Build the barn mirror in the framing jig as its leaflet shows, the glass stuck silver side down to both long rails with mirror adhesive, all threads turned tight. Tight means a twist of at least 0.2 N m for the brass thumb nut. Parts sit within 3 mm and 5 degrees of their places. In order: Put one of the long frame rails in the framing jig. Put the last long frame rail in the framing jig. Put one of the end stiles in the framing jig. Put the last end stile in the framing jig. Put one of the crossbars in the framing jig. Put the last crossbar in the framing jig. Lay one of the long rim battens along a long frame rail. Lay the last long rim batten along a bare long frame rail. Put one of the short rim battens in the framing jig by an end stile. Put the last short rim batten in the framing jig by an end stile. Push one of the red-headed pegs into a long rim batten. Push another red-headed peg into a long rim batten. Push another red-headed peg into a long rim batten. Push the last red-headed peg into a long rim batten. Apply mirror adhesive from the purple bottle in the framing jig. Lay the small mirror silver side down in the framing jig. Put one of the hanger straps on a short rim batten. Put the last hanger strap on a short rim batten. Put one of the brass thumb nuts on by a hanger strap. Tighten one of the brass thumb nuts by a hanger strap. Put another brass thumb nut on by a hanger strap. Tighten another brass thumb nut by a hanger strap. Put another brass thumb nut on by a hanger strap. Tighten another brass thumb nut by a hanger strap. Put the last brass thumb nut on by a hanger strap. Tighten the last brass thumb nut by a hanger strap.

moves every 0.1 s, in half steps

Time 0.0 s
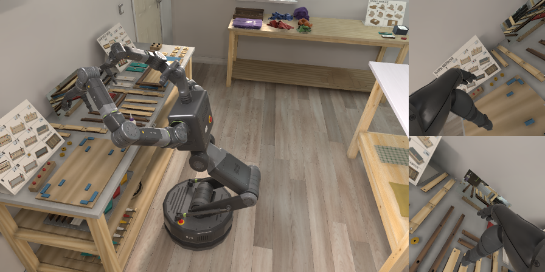C539 R357721650500600500402500522096t515488623i521606624m504606625r487607622l472604602e429709698 L353704552500600500598500478096t515512623i521394624m504394625r487393622l472396602e418706502

R504498502 L504498502
R504492502 L505492503
R506478501e506482496 L508478502499500502500e484500506
R509462500499500502500e511464494 L508462502e478494510
R509450500e515452491 L509450500e481482513
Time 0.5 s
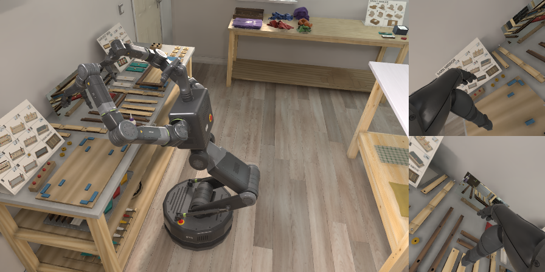C539 R358716650500600500402500522096t515488623i521606624m504606625r487607622l472604602e430705697 L354699551499600500598501478096t515512623i521394624m504394625r487393622l472396602e416705503

R506446501e513452486 L506444501500500500500e483472518
R504442502e512448483 L504442502e487466518
R501448503502500501500e513450486 L501450503e491464516
R500458504e511454490 L499456502e495466511
R501456503e511454490 L501456503e497464512
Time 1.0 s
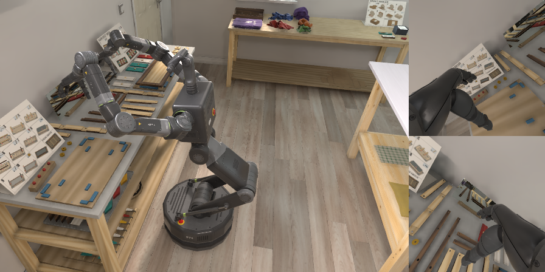C539 R358702650499600501402499522096t515488623i521606624m504606625r487607622l472604602e434691694 L354685551499600500598501478096t515512623i521394624m504394625r487393622l472396602e413696507

R501456503e509454489 L501454503e497466512
R501456503e509454489 L501454503e496466514
R502462501e507460490 L501460503e495470511
R502460501e506460492 L501462503e495470511
R499460502498500499500e506460492 L501460503e494470513
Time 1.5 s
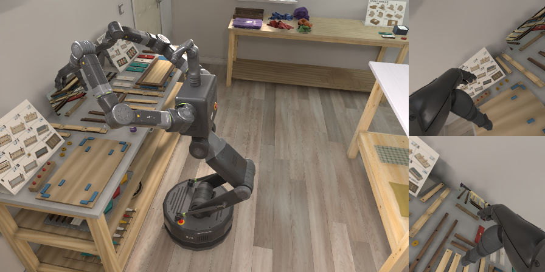C539 R358691650499600501402499522096t515488623i521606624m504606625r487607622l472604602e436679691 L353675551500600500598501478096t515512623i521394624m504394625r487393622l472396602e412687510

R498462504e506458492 L500460504e491472516
R500470504e505462498 L500470504e490478513
R501484503e502476501 L499482502e488492512
L499494502e489502510
hold
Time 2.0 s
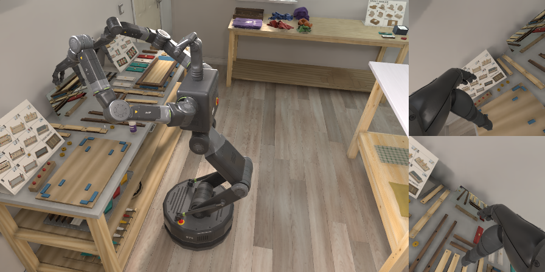C539 R357687650500600500402500522096t515488623i521606624m504606625r487607622l472604602e437672690 L352670552500600500598500478096t515512623i521394624m504394625r487393622l472396602e410684513

hold
L506494501500500500500
hold
R504496502
R503500499497500501500
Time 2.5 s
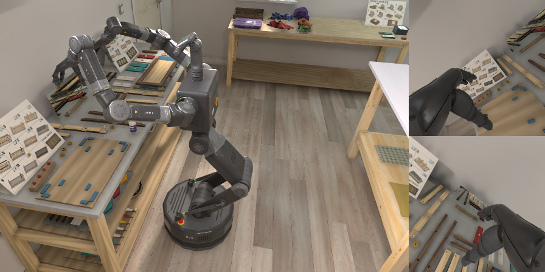C539 R357687650500600500402500522096t515488623i521606624m504606625r487607622l472604602e437672690 L353670551500600500598500478096t515512623i521394624m504394625r487393622l472396602e409684513

R502504492491498500500
R500506485485496500500
R501508478478496501500e498512510
R502510468471496502500e500514515
R505510460462496500500e498520519
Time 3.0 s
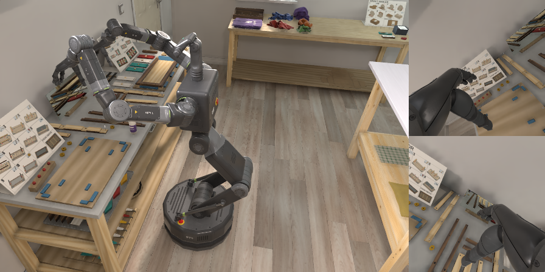C539 R357689644500599484402503519096t515488623i521606624m504606625r487607622l472604602e437675693 L353670551500600500598500478096t515512623i521394624m504394625r487393622l472396602e409684514

R508506453457494498500e499526522
R509504451449496496500e499532526
R513496447441498495500e500534529
R519486445433498491500e503538532
R524474447426500488500e504542535
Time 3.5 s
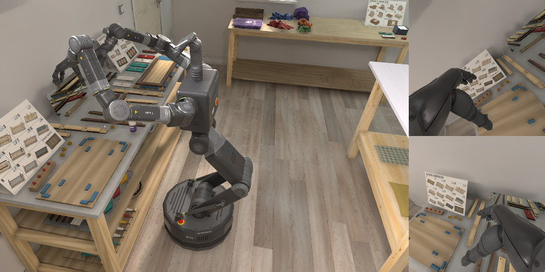C539 R360688627506576435402516511096t515488623i521606624m504606625r487607622l472604602e437683700 L353670551500600500598500478096t515512623i521394624m504394625r487393622l472396602e409684514

R528462453420502483500e508546539
R532448464413502478500e508550539
R533436480409504473500e510554540
R533422500403506467500e516558542
R529416522402506459500e522560543
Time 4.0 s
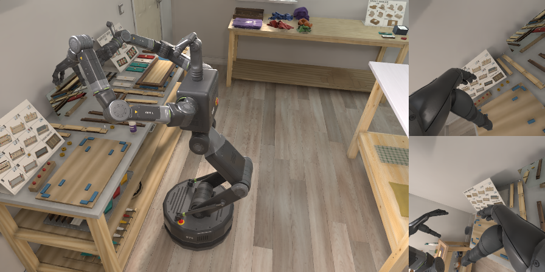C539 R368670619511502401409541491096t515488623i521606624m504606625r487607622l472604602e440695710 L353670551500600500598500478096t515512623i521394624m504394625r487393622l472396602e409684513

R526412545396504452500e526562543
R520412571394504449500e531560543
R513420596392502444500e534560540
R506438617390500438500e541562541 L504498502
R499454636389500436500
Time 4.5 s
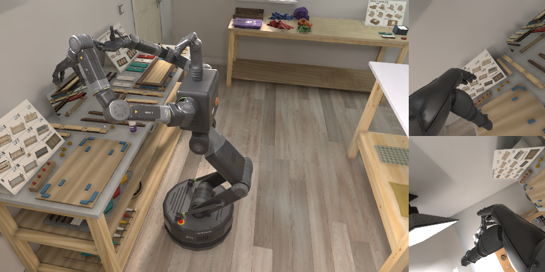C539 R370648640490424436431552449096t515488623i521606624m504606625r487607622l472604602e449710722 L353670552500600500598500478096t515512623i521394624m504394625r487393622l472396602e409684513

R493478649388498433500
R492500651390496434500
R496524648391496435500
R503542642392498437500e554538527
R510556632394500438500e550538521
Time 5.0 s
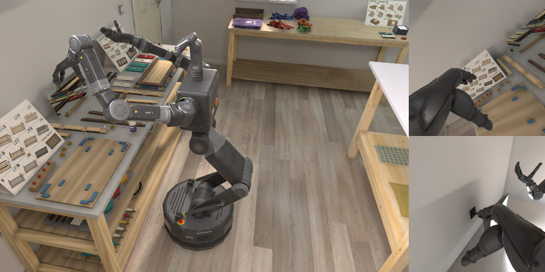C539 R366652686434431528456505410096t515488623i521606624m504606625r487607622l472604602e463722731 L353670552500600500598500478096t515512623i521394624m504394625r487393622l472396602e409684514

R519564617401500441500e549530518
R533564596411500446500e547520517
R546560578416500448500e543514516
R555552558422500453500e536510512
R565542541430498457500e534506511
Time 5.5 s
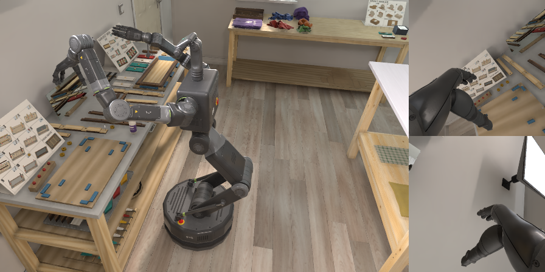C539 R376671709417504555448460424096t515488623i521606624m504606625r487607622l472604602e476727735 L353670552500600500598500478096t515512623i521394624m504394625r487393622l472396602e409684514

R572534524438494458500e531504510
R583530512444492459500e530504507
R590530502450490460500e530502507
R596536493456488458500e534502507
R599544490459490455500e538504509
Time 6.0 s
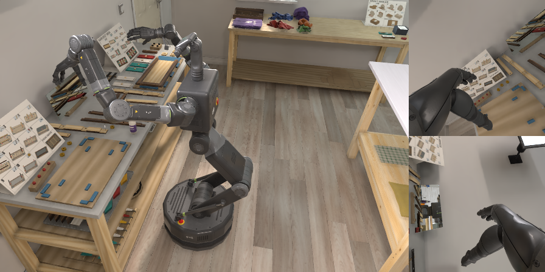C539 R396682710423552536438450440096t515488623i521606624m504606625r487607622l472604602e485728738 L353670552500600500598500478096t515512623i521394624m504394625r487393622l472396602e409684514

R601550496462494454500e545502507
R597560505463500452500e552504506
R580562513466508454500e555500505
R561560519472514456500e550498506
R546554524478518461500e548490505
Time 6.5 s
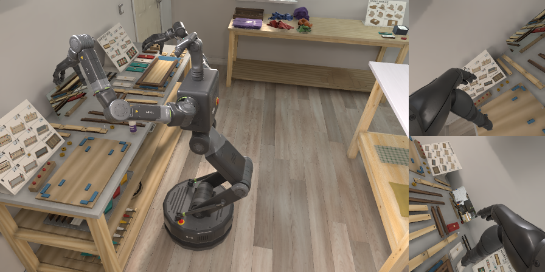C539 R420699711451586515419462456096t515488623i521606624m504606625r487607622l472604602e498730739 L353670552500600500598500478096t515512623i521394624m504394625r487393622l472396602e409684514

R536546523480520467500e547486504
R530540520483520470500e540484503
R529536518487518472500e534484502
R526530514489516475500e532484502
R524524511490516478500e526482501
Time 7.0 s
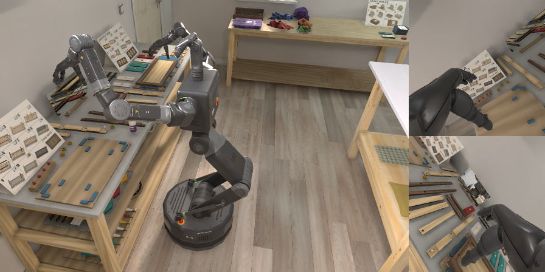C539 R430711717480598506404482477096t515488623i521606624m504606625r487607622l472604602e508727740 L353670552500600500598500478096t515512623i521394624m504394625r487393622l472396602e409684514

R522522510491514481500e524482500
R519518507493514481500
R517514506494512484500
R514510504495510487500e511486501
R512510503495508487500e511484501
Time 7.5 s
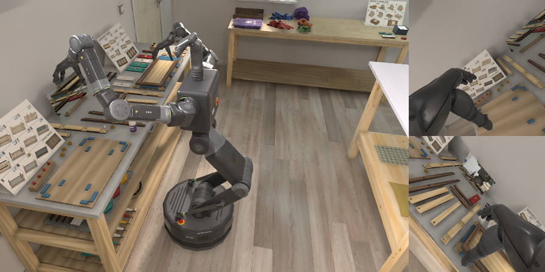C539 R435715719495600502401496489096t515488623i521606624m504606625r487607622l472604602e512723740 L353670552500600500598500478096t515512623i521394624m504394625r487393622l472396602e409684514

R509506500498506490500e511486501
R506504501498504495500e509492500
R504502500500504496500
R503500499499502497500
hold
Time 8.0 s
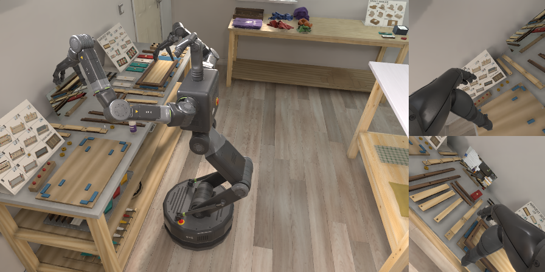C539 R436717719500600500400500492096t515488623i521606624m504606625r487607622l472604602e514721740 L353670552500600500598500478096t515512623i521394624m504394625r487393622l472396602e409684514

hold
hold
hold
hold
R502496496
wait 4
Li501500500r500505501
Lm501500500r500528499l501515506
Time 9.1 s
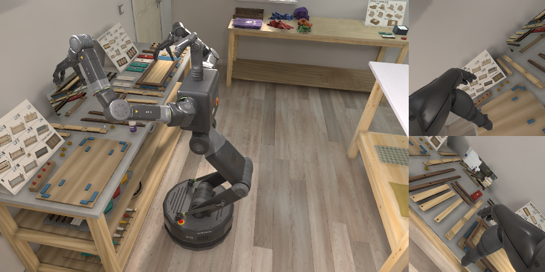C539 R436716719500600500400500492096t515488623i521606624m504606625r487607622l472604602e514721740 L353670552500600500598500478096t515512623i521394624m504394625r488394622l472396602e409684514

Li502500500m502500500r501559478l505546502
Lr502557452l507562477
Lr503531449l505544453
Ll502515461
Ll500500480
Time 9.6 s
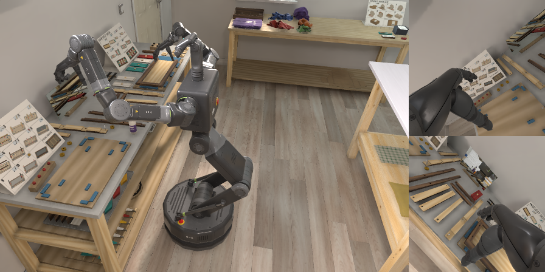C539 R437716719500600500400500492096t515488623i521606624m504606625r487607622l472604602e514721740 L353670552500600500598500478096t515512623i523394624m506394625r490460569l478462566e409684514

hold
L497506497500502500500t500496501i500507501m500504500r500500499l501500497
L492526494500510500500t500490501i500513501m500510500e504512482
L484550491500518500500t500489501i501514500m500512500e513524462
L478576486500528500500t500487500i501511500m500512500e515538452
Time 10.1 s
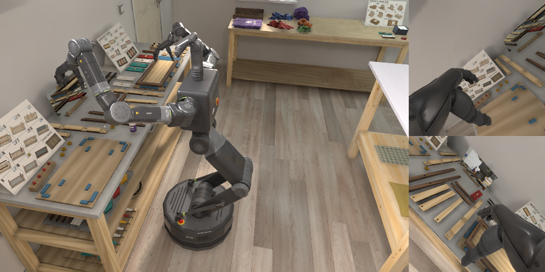C539 R437716719500600500400500492096t515488623i521606624m504606625r487607622l472604602e514721740 L351675551500600500596500472083t515503624i523408625m506403625r490460566l479461560e411686510

R499498497 L473594483501534498500t500488500i500512500m500512500e512554455
L469600481501536498500t500488500i500512500m500512500e508562464
L468598483502536501500t500489500i500505500m500512500e504560471
L470598484500536500500t500496500i500504500m500505500e506554477
L472596485500536500500t500497500i500502500m500504500e505556485
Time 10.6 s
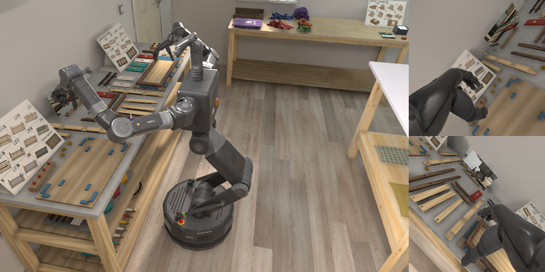C539 R436716719500600500400500492096t515488623i521606624m504606625r487607622l472604602e514721740 L343701547500600500582500442050t515486624i524421625m506421625r490460566l479461560e413701501

L472598485500536500500
L470598484502536501500t500487498i499506499m500507498r500499498l500500498
L469600481502536501500t500498500i500501500m500501500r501500500l501500500
L473592483500534500500i500498500r500500501l500500501
L479572488500528500500r500500501l500500501
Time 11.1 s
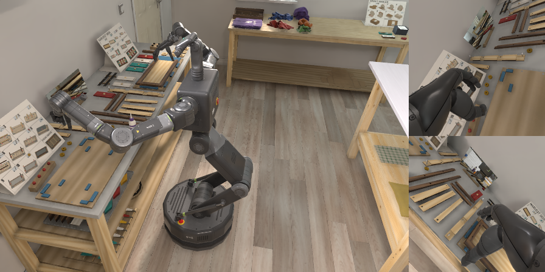C539 R436716719500600500400500492096t515488623i521606624m504606625r487607622l472604602e514721740 L336724544500600500561500421041t515480624i523425625m506425625r490460566l479461559e412713501

L487548494500518500500i500499500
L495520497499508502500
hold
hold
hold
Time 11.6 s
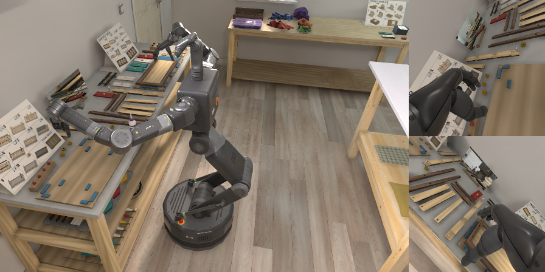C539 R436716719500600500400500492096t515488623i521606624m504606625r487607622l472604602e514721740 L334733542500600500552500415045t515483624i524423625m506423625r490460566l478461560e411716502

hold
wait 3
B501500498
B502500488
L500498500 B505501472
B509501456
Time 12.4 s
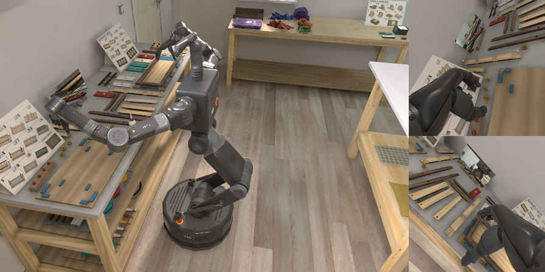C539 R440716721500600500400500496096t515488623i521606624m504606625r487607622l472604602e518721739 L331733548500600500549500413045t515483624i524423625m506423625r490460566l478461560e407716505

B512501443
B514501435
B514502429
B514501430
B513501434
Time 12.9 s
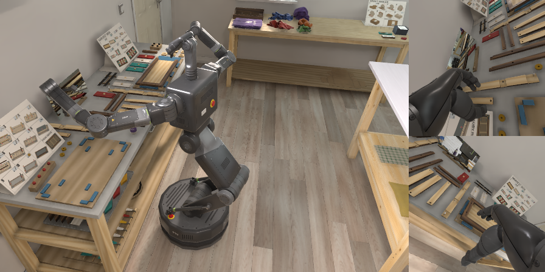C539 R464716733500600500402500522096t515488623i521606624m504606625r487607622l472604602e542721731 L314733595500600500524500403045t515483624i524423625m506423625r490460566l478461560e379716530

B512501444
B509501455
B506501470
B503500486
hold
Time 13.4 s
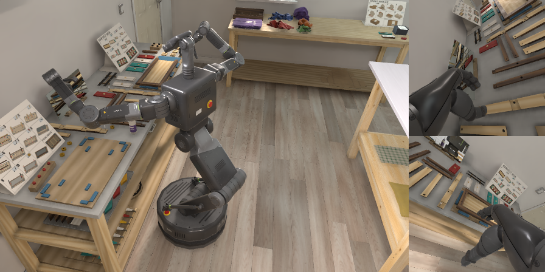C539 R476716736500600500406500533096t515488623i521606624m504606625r487607622l472604602e556721724 L311733617500600499513499401045t515483624i524423625m506423625r490460566l478461560e365716548

hold
hold
hold
hold
L494520499500508500500
L486544498500516500500
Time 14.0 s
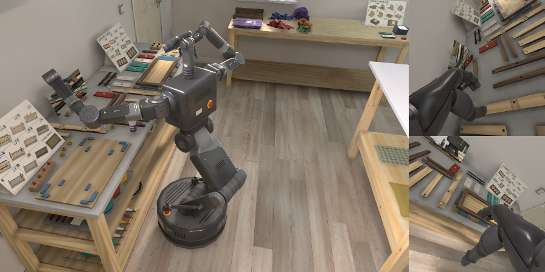C539 R476716736500600500406500533096t515488623i521606624m504606625r487607622l472604602e556721724 L311734616500600500511500401045t515483624i524423625m506423625r490460566l478461560e365716549

L477572498500526500500
L472588498500530500500
L477596498500528500500
L484588497500520500500
L490570498500512500500
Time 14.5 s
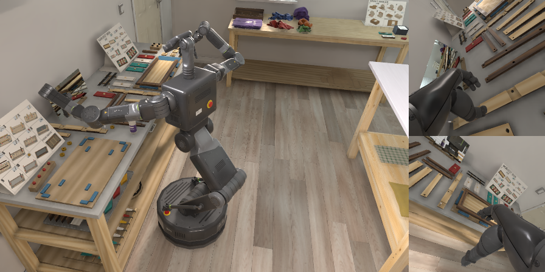C539 R476716736500600500406500533096t515488623i521606624m504606625r487607622l472604602e556721724 L305757616500600500488500401045t515483624i524423625m506423625r490460566l478461560e365722558

L496546498
L501522498
L501506498
hold
hold
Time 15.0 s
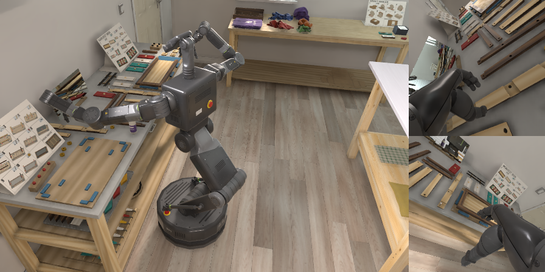C539 R476716736500600500406500533096t515488623i521606624m504606625r487607622l472604602e556721724 L304763616500600500486500401045t515483624i524423625m506423625r490460566l478461560e365725559

L502514501
L502532501
L500552500
L500560500502500501500
L501554498
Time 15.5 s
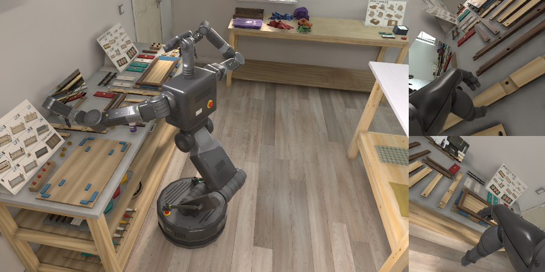C539 R476716736500600500406500533096t515488623i521606624m504606625r487607622l472604602e556721724 L304773617500600500486500401045t515483624i524423625m506423625r490460566l478461560e366729560

L501542498
L501528498
L503518499
L500508500
L500500500
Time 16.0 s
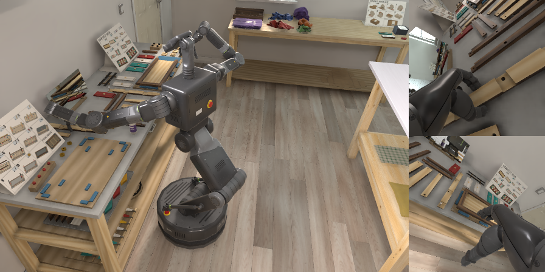C539 R476716736500600500406500533096t515488623i521606624m504606625r487607622l472604602e556721724 L304781616500600500486500401045t515483624i524423625m506423625r490460566l478461560e367733560

hold
hold
Lt500497500i500502500m500503500
Lt500494500i500504500m500505500
Li500504500m500505500
Lt500495500i500504500m500505500
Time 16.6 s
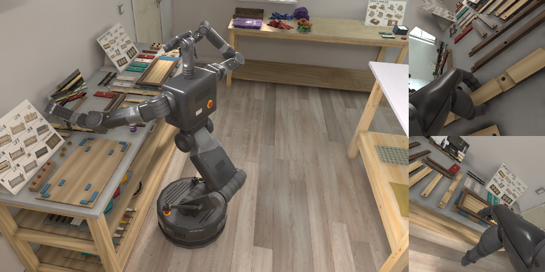C539 R476716736500600500406500533096t515488623i521606624m504606625r487607622l472604602e556721724 L304781616500600500486500401038t515480624i524426625m506427625r490460566l478461560e367732560

Lt500501500i500504500m500505500
Li500504500m501500500
Lt500495499i500501500m500502499
Lt501487498i500502500m500504499r500500498l500500498
Lt501481496i499505499m500508498r500500497l501500497
Lt501482496i499507498m500509497r500500497
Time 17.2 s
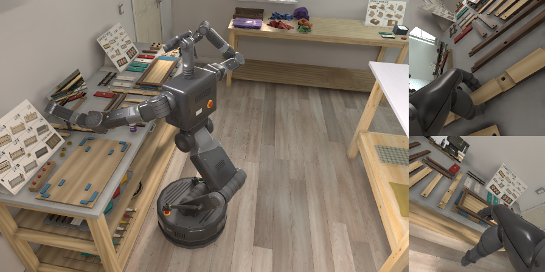C539 R476716736500600500406500533096t515488623i521606624m504606625r487607622l472604602e556721724 L304781616500600500486500401034t515477624i524429626m506429626r490460564l479461558e367732560

Lt501482496i499509498m500511497r500500497l501499497
Lr500500497
Lm499510497r500500497l500500498
Li499507499r500500497l500500498
hold
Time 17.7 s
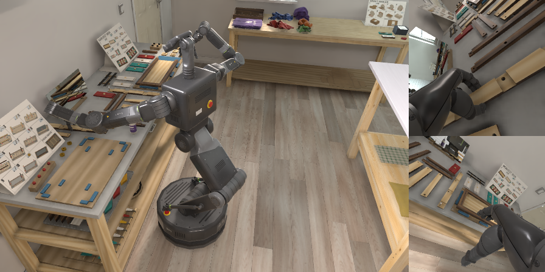C539 R476716736500600500406500533096t515488623i521606624m504606625r487607622l472604602e556721724 L304781616500600500486500401033t515478624i523430625m506430626r490460560l479460554e367733560

Lr500503500l500499498
Lr500502500
Lr500502501
Lr500501501
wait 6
L501484498e496488494
L501468498
